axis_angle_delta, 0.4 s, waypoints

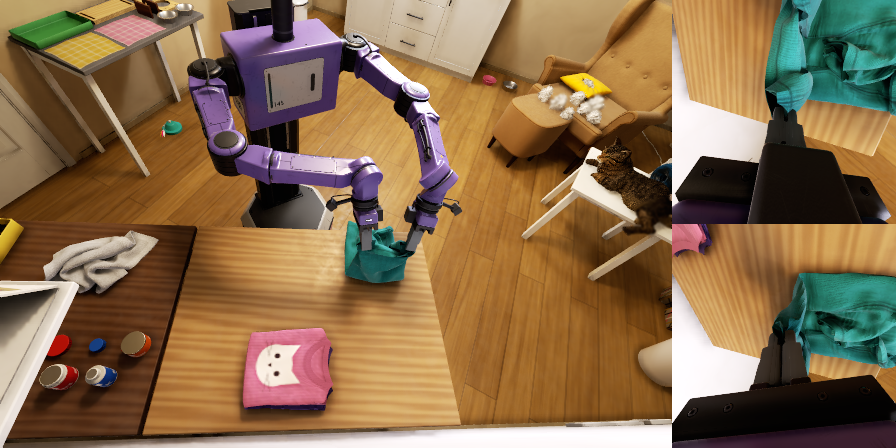R 655 -36 155, 44 -7 -90, -82 37 -43, 6. L 718 79 158, 29 -31 -91, -75 51 -42, 3. Base. Camera 951 -385 883, -45 35 -82, 50 86 10

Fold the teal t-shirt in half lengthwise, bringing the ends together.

right position: 0.0 0.0 0.0; rotation: -0.42 -0.79 -0.45 0.1; gripper: 0.4
left position: 0.0 0.0 -0.1; rotation: -0.89 -0.45 -0.05 0.1; gripper: 0.1
base: 0.0 0.0 0.0
